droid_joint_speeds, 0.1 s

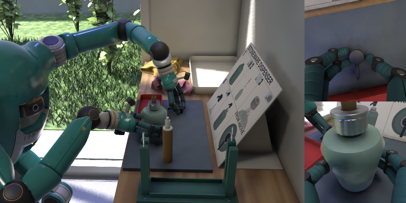R joints 78 45 -48 121 26 -53 134, 559 62 68, 63 68 -38, 73 -69 0, 78, tips 0 -50 145, 12 45 146, -12 46 147. L joints 107 79 -72 103 -99 74 -38, 601 265 32, 33 -1 -94, -1 -100 1, 28, tips 0 28 145, 12 -20 147, -12 -14 146. Torso joints 351. Base. Camera 857 -875 651, -27 85 -45, 96 30 -2

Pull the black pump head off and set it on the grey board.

[0.00, 0.00, 0.00, 0.00, 0.00, 0.00, 0.00, 0.50, 0.000, 0.000, 0.000, 0.000, 0.000, 0.000, 0.000, 0.000, 0.000, 0.00, 0.00, 0.00, 0.00, 0.00, 0.00, 0.00, 0.62, 0.000, -0.023, 0.001, 0.000, 0.000, 0.000, 0.000, -0.039, -0.001, 0.000, 0.000, 0.000, 0.00]
